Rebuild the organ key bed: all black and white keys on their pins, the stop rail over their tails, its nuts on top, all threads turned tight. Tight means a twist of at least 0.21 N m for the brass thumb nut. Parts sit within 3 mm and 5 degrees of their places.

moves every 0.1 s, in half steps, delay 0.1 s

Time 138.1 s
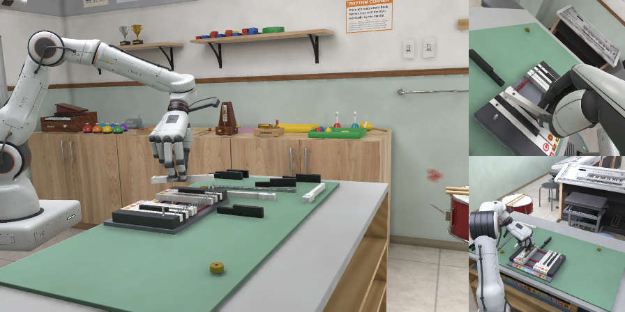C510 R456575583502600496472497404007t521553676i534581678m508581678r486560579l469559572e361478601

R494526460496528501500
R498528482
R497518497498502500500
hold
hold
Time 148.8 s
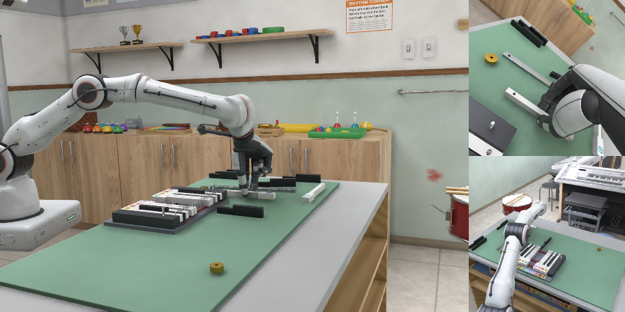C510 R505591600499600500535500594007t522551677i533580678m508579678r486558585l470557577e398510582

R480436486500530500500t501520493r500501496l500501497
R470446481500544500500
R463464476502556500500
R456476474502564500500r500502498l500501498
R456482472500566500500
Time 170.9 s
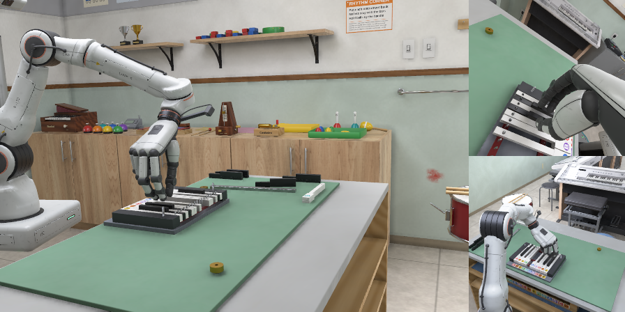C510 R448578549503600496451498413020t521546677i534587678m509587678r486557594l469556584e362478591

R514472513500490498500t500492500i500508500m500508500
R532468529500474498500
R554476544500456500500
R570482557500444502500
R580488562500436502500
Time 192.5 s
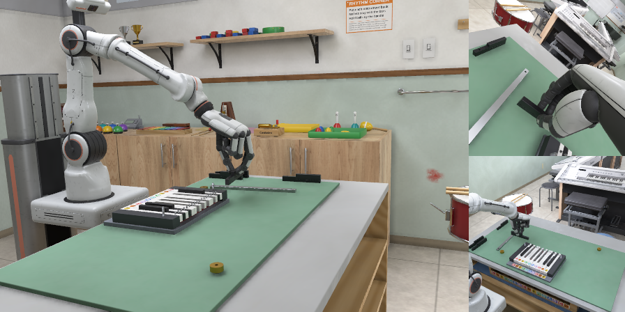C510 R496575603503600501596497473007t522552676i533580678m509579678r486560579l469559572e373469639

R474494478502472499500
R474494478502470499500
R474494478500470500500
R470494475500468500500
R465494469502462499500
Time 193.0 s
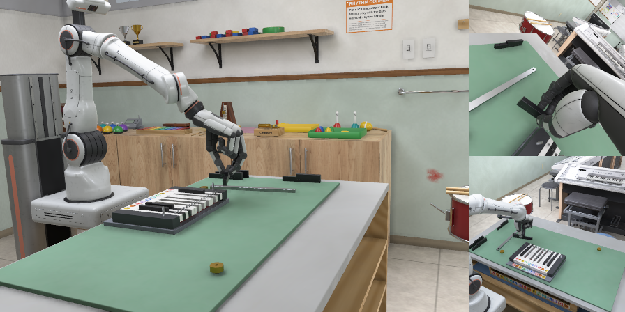C510 R490574597504600502600496499007t522552677i533580678m509579678r486561579l469559572e372469638

R459492463502456499500
R452492458502448499500
R444492453501440502500
R442494450501434502500
R441494448504434503500
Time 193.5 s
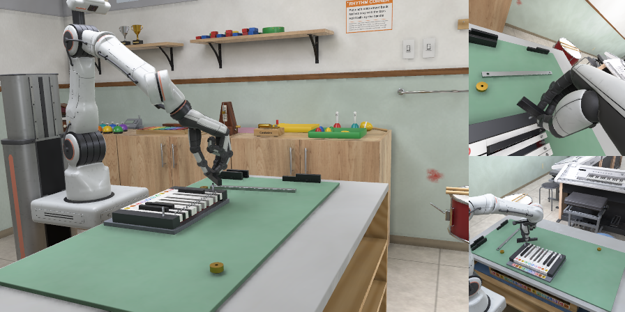C510 R478571587504600504589494545007t522552677i533580678m509579678r486561579l469559572e377470632

R439496447505434504500
R439500447503434505500
R443506451501438506500
R453514460501448506500
R467520473501462506500
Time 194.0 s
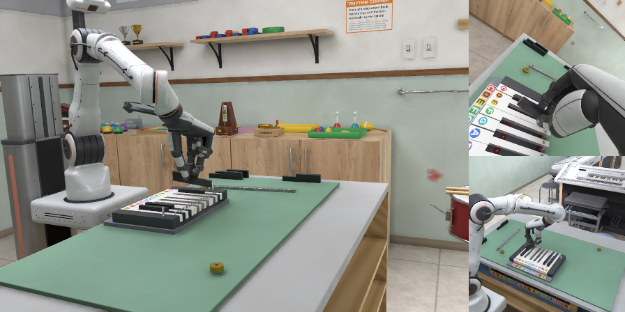C510 R463571573502600507549493587007t522552677i533580678m509579678r486561579l469559572e388475615

R481526486501478506500
R491524496
hold
hold
hold
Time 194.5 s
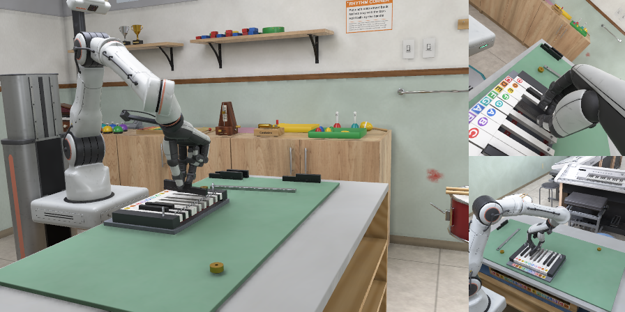C510 R459576571499600508537493593007t522552677i533580678m509579678r486561579l469559572e393479609

hold
hold
R499500503
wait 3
R498500501
R499502498497498499500
R499504498
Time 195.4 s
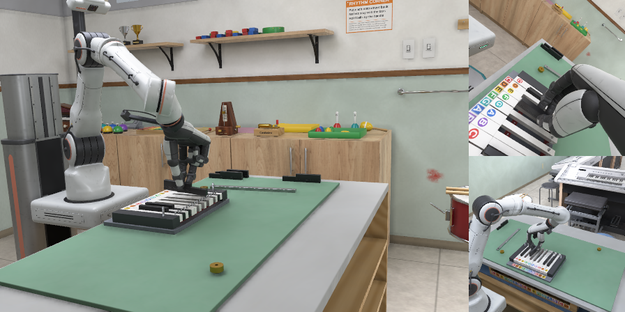C510 R459576571498600508537493593007t522552677i533580678m509579678r486561579l469559572e393479609

R500506500499500498500
R498510501
R498510501t500520493i499492497
R498510501
R498508501
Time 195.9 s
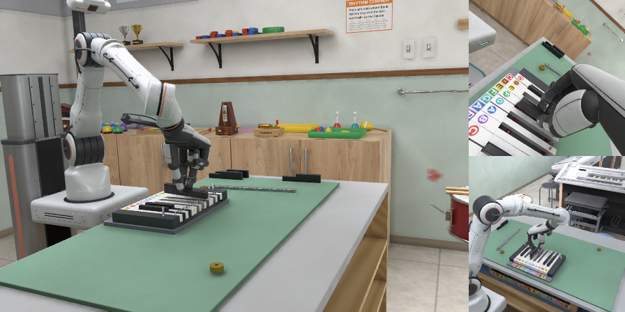C510 R459579570499600507536494593007t521552677i534580678m509579678r486561579l469559572e393479609

R498508501
R498510501
R498510501
R498508501
R498508501
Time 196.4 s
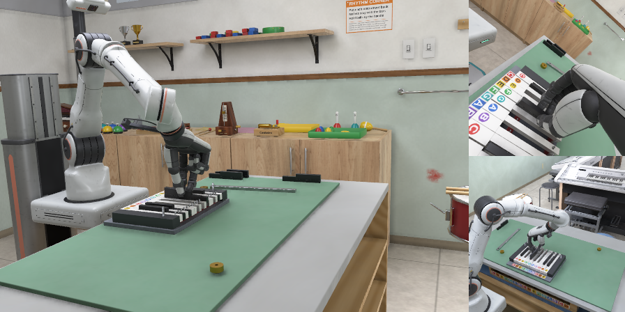C510 R459582570499600507536494593007t521552677i534580678m509579678r486561579l469559572e394480608

R498508501
R498508501498500497500
R497506502496500493500
R493504504495500491500
R492502502495500491500
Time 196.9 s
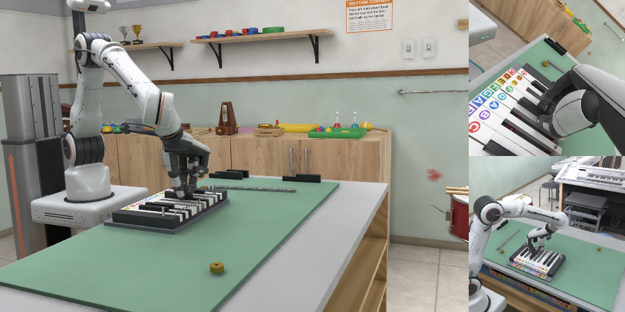C510 R459584571502600505536494593007t521552676i534580678m509579678r486561579l469559572e393479608

R494504501496500493500
R500498500500500500500
R501498502
hold
hold
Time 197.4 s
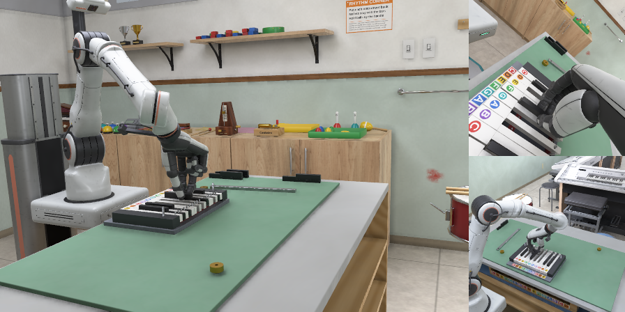C510 R459584571504600504536495593007t521552676i534581678m509579678r486561579l469559572e392478610

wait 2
R496498500499500498500t500512496i499494498m499492496
R496498500498500497500t500503499i500499499m500498499
Rt500499500i500501500m500501500
R498500501t500499500i500502500m500502500
Rt500499500i500502500m500502500
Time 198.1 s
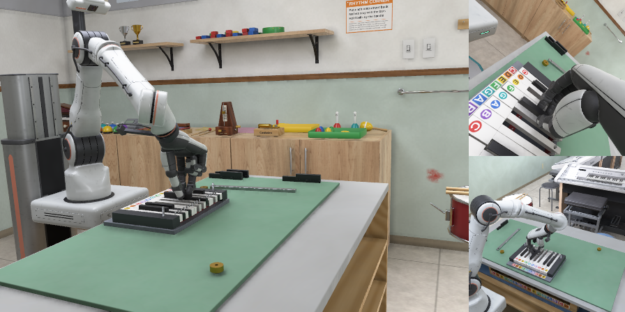C510 R459584571506600503536495593009t521550677i534581677m509580679r486561579l469559572e391478610

Rt500498500i500503500m500502500
Rt500496500i500504500m500506500r500499502l500499502
Rr500499505l501496504
Rt500498500r500498505l501497507
Rr500498509l501499505
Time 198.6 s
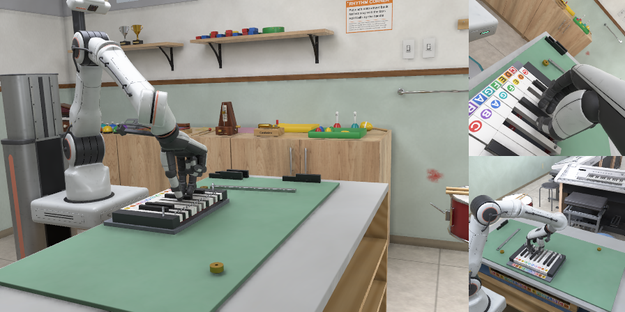C510 R459584571506600503536495593018t521546677i534586678m509586678r486560582l469558574e391478610

R498496501m500500499r500499506l501500503
R499492503r500501505l500501505
R499484503r500500503
R499474503r500500503l500500502
R498472501l501500502
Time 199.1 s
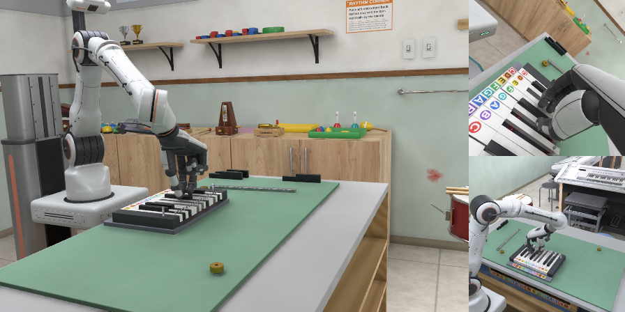C510 R459582571506600503536495593020t521546677i534587678m509587678r486559591l469557582e391477611

R498482501r500499502l501499501
hold
Rl500499501
hold
R501494502t500496500i500504500m500504500
R509482509t500492500i500508500m500508500
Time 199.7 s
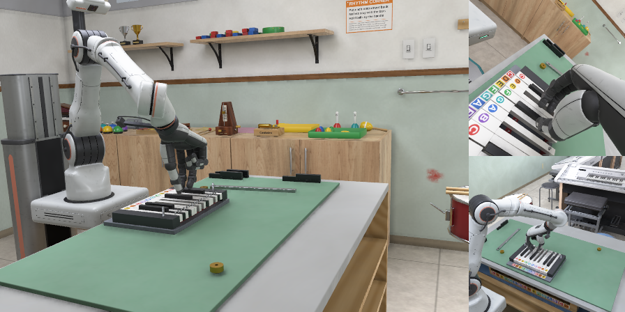C510 R459579571506600503536495593020t521546677i534587678m509587678r486557594l469555584e390477612

R525472520l501500500
R550476541
R571488557501500502500
R586494569499502503500
R594496574
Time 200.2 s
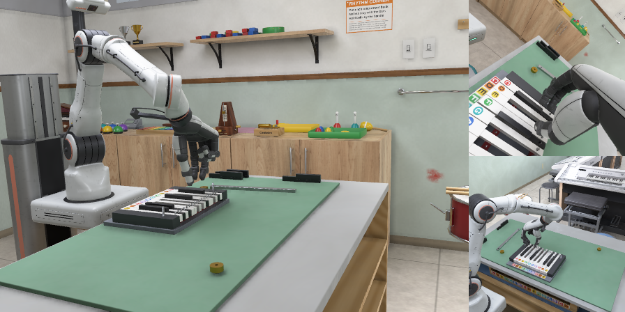C510 R469574579505600503536495593035t521538677i534594678m509595678r486557594l470555584e392477615

R599496580
R598498578501502497500
R597500576499502498500
R597500576499502498500
R598498578501502497500
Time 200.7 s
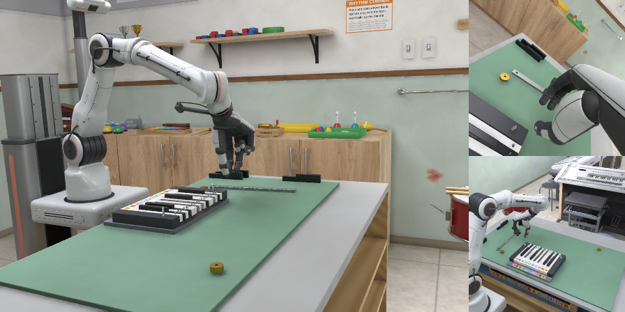C510 R495574599502600502537498593035t521538677i534595678m509595678r486557594l470555584e403480618

R597500576501502497500
R596500575
R597500576500502496500
R597500576501504497500
R597500576
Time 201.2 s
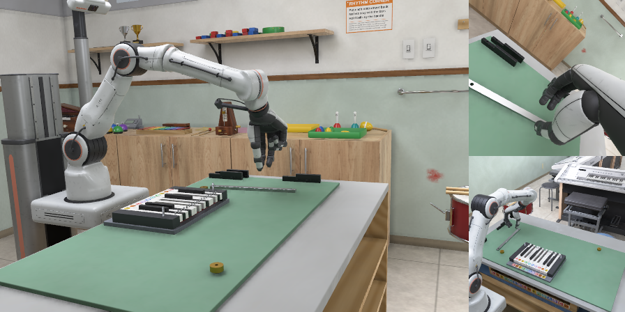C510 R522575620500600501538499592035t521538677i534595678m509595678r486557594l470555584e419488621

R597500576499502498500
R594500574
R584500565
R574498555500502496500
R562498546
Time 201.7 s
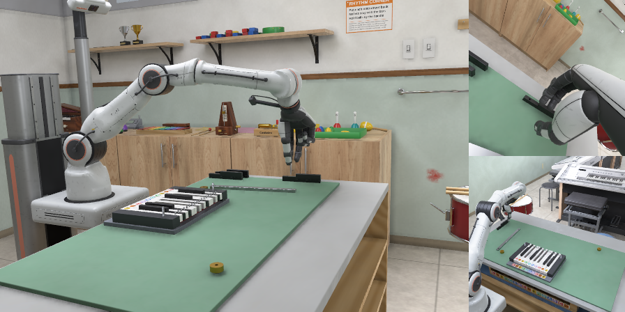C510 R547575640499600500540500592035t521538677i534595678m509595678r486557594l470555584e438505626

R549498535501502497500
R527498519
hold
R499496498
hold
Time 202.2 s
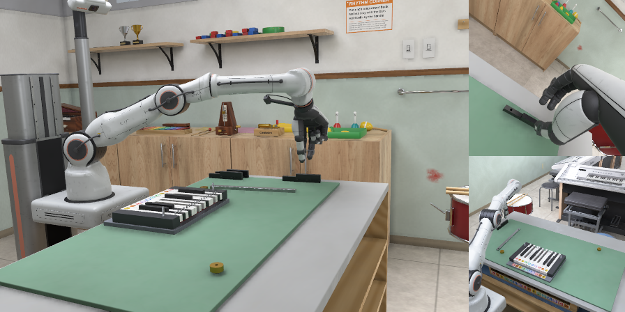C510 R558575648499600500541500591035t521538677i534595678m509595678r486557594l470555584e447520629

R499502498t500504500i499499500m500498500
R496518500t500506500i499496500m500496500
R494540501t500506500m500496500
R494556501501498497500t500505500i500496500m500496500
R496560500t500504500i500496500m500496500
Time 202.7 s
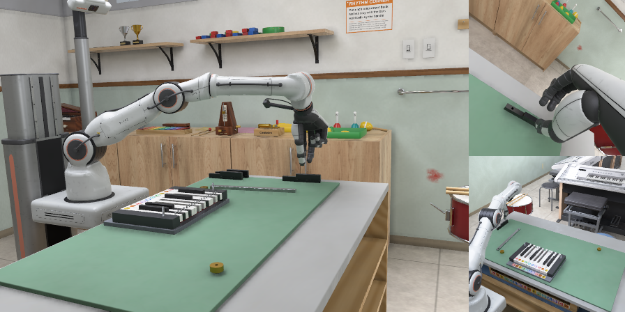C510 R558580648500600500541500591027t521543677i533592678m509591678r486557594l470555584e447518629

R496548497t500504500m500496500
R496528497t500504500i500496500m500496500
R497510499t500504500i500496500m500496500
R497500499t500504500m500496500
R497498499t500504500i500496500m500496500
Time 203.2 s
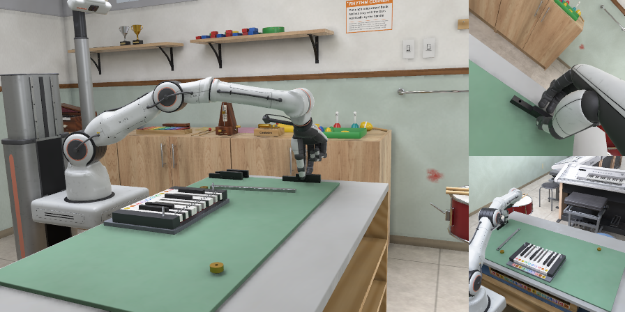C510 R557591648501600501540499592015t522549677i533586678m509586678r486557594l470555584e446517629

Rt500505500i500496500m500496500
Rt499500500i500496500m501500500
Rt500503499i500499500m500499500
Rt501511497i499497499m500496498r500500497l500501498
Rt502519493i499494497m499492496r500500496l501500496
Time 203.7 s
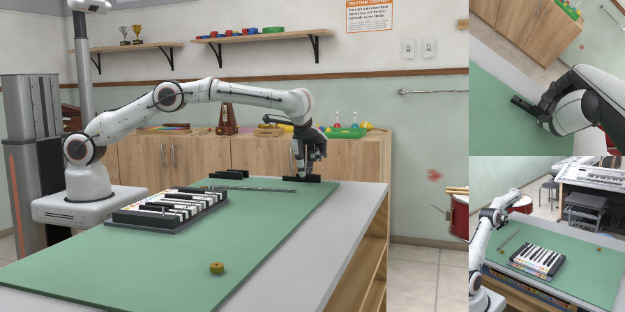C510 R557591648501600501540499592010t521551677i534582678m509583678r486557594l470555584e446517629

Rt502520493i498492497m499491496r500500496l501501496
Rt502519493i499490497m499490496r500500496l501501496
Rr500500496l501501496
Rt501518494r500500496
Rr500501496l500501497
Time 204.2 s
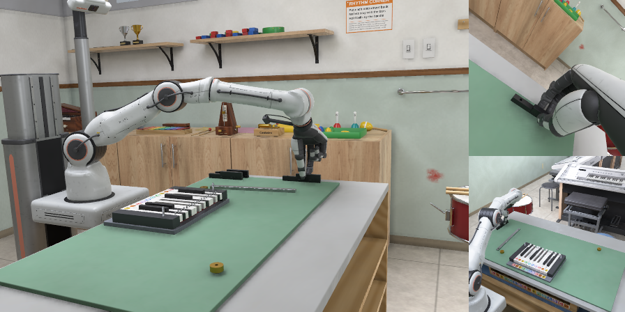C510 R557591648501600501540499592007t522554676i534582678m509582678r486557588l470557579e446517629

Rr499501496l500501497
hold
R496496497r499501496l500501497
hold
hold
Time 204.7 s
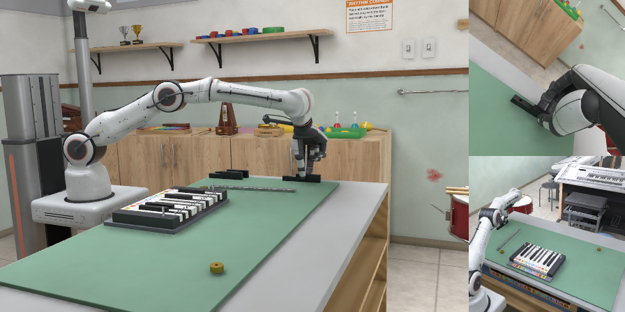C510 R557591648501600501540499592007t522554676i534582678m509582678r486558582l470558574e446517629

Ri498491496r500502498l500501499
hold
R496490497500502500500
R491476496500506500500
R483468489500512500500
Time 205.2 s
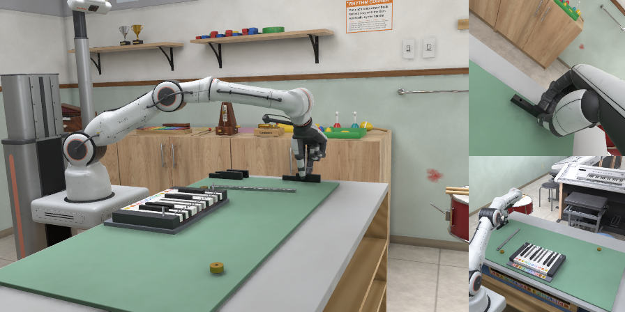C510 R557590648500600500541499591007t522554676i534582677m509582678r486560579l469560572e446517629

R469470476500524500500
R458476466500534500500
R449478457500542500500
R441484451500548500500
R434486447499552498500
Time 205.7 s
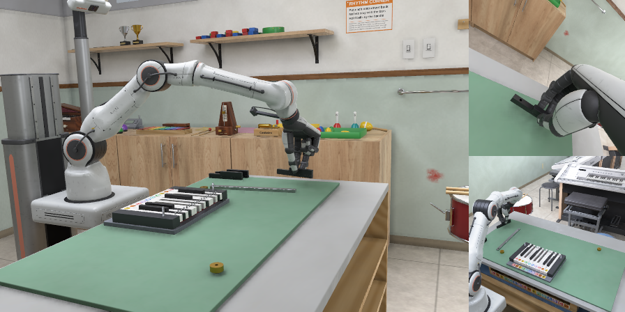C510 R549584641500600501562499578007t522554676i534582677m509582678r486560579l469560572e432498629

R426486441499560498500
R420486435499566498500
R418488431497568499500
R421490436497564499500
R430492445498556501500
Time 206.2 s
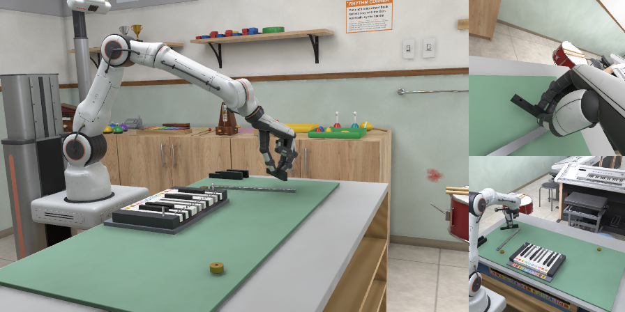C510 R530581624502600500595498531007t522554676i534582677m509582678r486560579l469560572e405478631

R441494451497548502500
R447496454495544503500
R450496459497542502500
R453494460497540502500
R453494460497540502500
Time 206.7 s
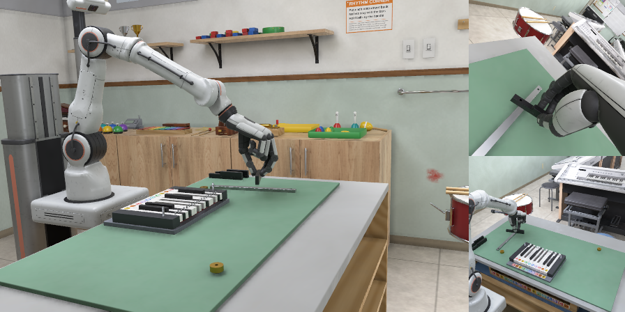C510 R514579611503600499599497484007t522554676i534582677m509582678r486560579l469560572e388472635

R453494460497540504500
R448496456497544504500
R446496452495548503500
R441494448495552503500
R431492438495560503500
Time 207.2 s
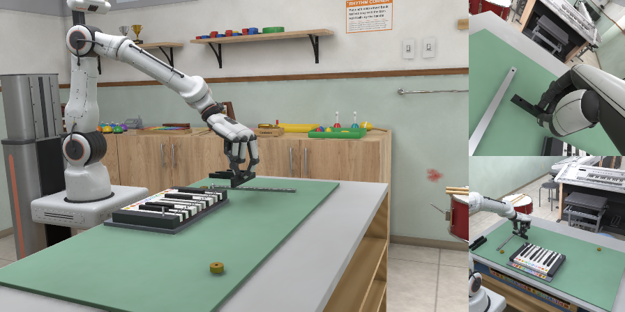C510 R500578599502600498584497446007t522554676i534582677m509582678r486560579l469560572e378470638

R423492428496568505500
R421492427496572505500
R420494426496572505500
R418494427496572505500
R418494427497572506500
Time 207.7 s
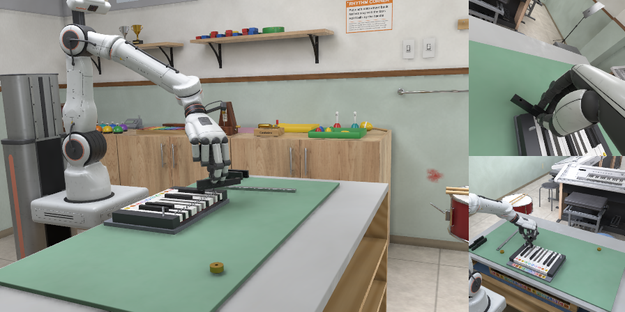C510 R480577582500600496538497407007t522554676i534582677m509582678r486560579l469560572e373469639

R420494426497574506500
R423496428497570506500
R434498438497560506500
R446500452499548507500
R464502468498532505500
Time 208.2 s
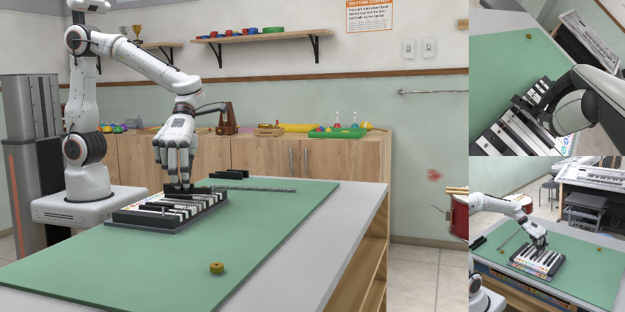C510 R459576563496600497475496403007t522554676i534582677m509582678r486560579l469560572e378470636

R479504479497518504500
R490504490497510504500
hold
R500498500
hold
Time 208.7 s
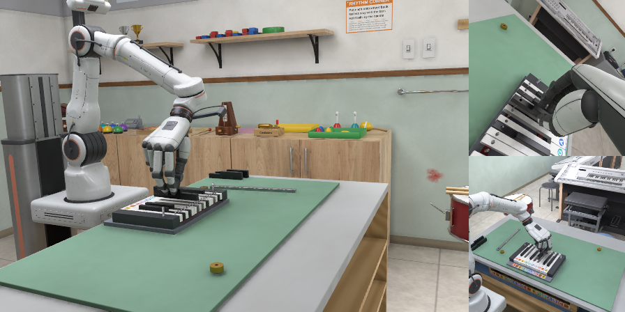C510 R453577558493600498459495409007t522554676i534582677m509582678r486560579l469560572e382471634

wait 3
R500500500
hold
hold
R498498501
R498498501501500502500
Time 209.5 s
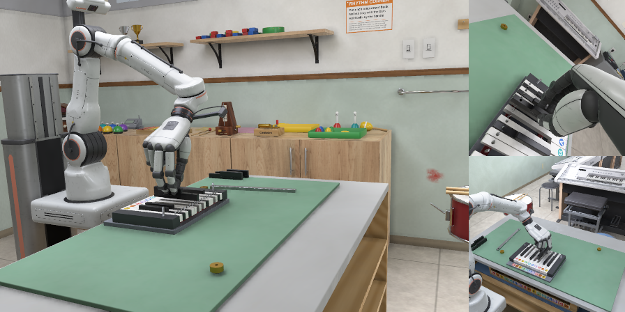C510 R454577558493600497459495409007t522554676i534582677m509582678r486560579l469560572e382471633

R499498503504498503500
R501502502504498503500
R498508501
R497512499
R497510499
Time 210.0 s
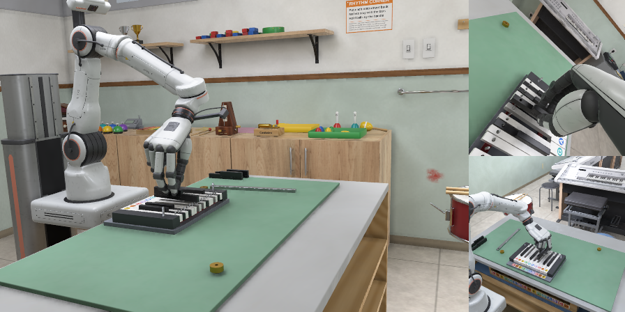C510 R454578559491600499460496408007t522554676i534582677m509582678r486560579l469560572e383471633

R498510501
R498510501
R500510500
R500508500
R498510501
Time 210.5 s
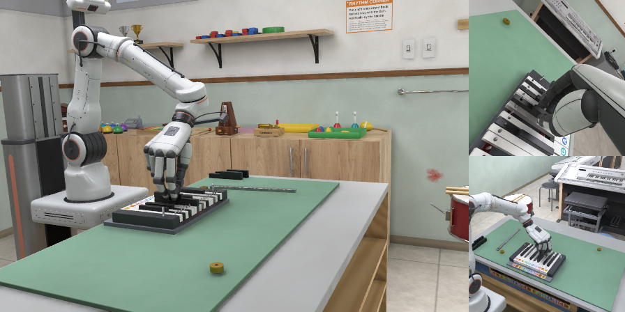C510 R453581559491600499460496408007t521554676i534582677m509582678r486560579l469560572e385471632

R498498501
hold
R500500500
hold
Rt501518494i498490497m500490495r500501500
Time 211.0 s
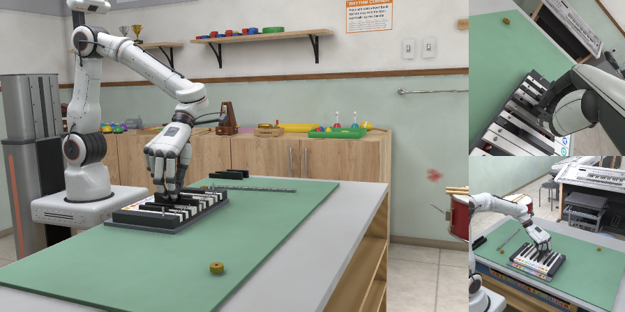C510 R453581559491600499460496408007t521554676i533582677m509582678r486561579l469560572e385471632

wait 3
R500498500
R499494498502500503500
R502492499506500506500
R502494499507500508500
hold
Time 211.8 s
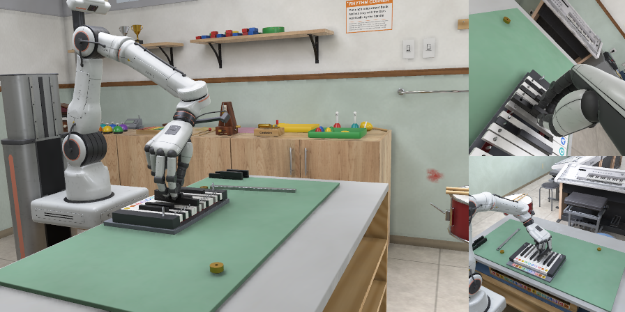C510 R454580559489599502460497408007t522554676i533582678m509581678r486561580l469560572e385471632

R499502498
R498506501
R498510501
R498510501
R500510500
